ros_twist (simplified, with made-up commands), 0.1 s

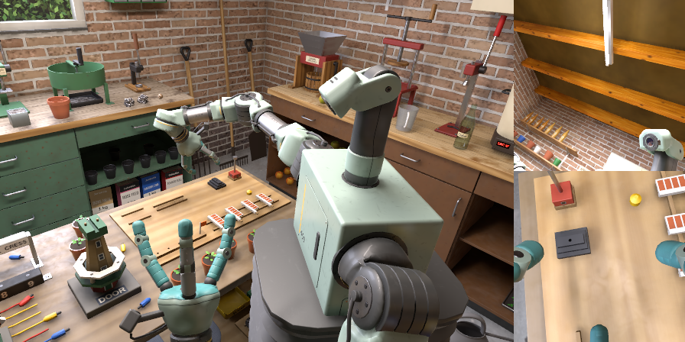R 319 -683 177, -51 -33 -80, -1 93 -37, 100, tips 0 -58 147, 50 29 146, -50 29 147. L 340 115 475, 5 -56 82, -6 82 57, 142, tips 0 82 147, 71 -41 147, -71 -41 147. Base. Camera 304 562 813, -13 -87 -48, -99 12 5

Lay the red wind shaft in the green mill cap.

right_twist: {linear: {x: -0.150, y: -0.202, z: -0.116}, angular: {x: -0.86, y: -0.13, z: -0.85}}
right_gripper: {position: 0.100}
right_thumb: {thumb_x: 0.000, thumb_y: 0.000, thumb_z: 0.000}
right_index: {index_x: 0.000, index_y: 0.000, index_z: 0.000}
right_middle: {middle_x: 0.000, middle_y: 0.000, middle_z: 0.000}
left_twist: {linear: {x: 0.000, y: 0.000, z: 0.000}, angular: {x: 0.00, y: 0.00, z: 0.00}}
left_gripper: {position: 0.142}
left_thumb: {thumb_x: 0.000, thumb_y: 0.000, thumb_z: 0.000}
left_index: {index_x: 0.000, index_y: 0.000, index_z: 0.000}
left_middle: {middle_x: 0.000, middle_y: 0.000, middle_z: 0.000}
cmd_vel: {linear: {x: 0.000, y: 0.000}, angular: {z: 0.00}}
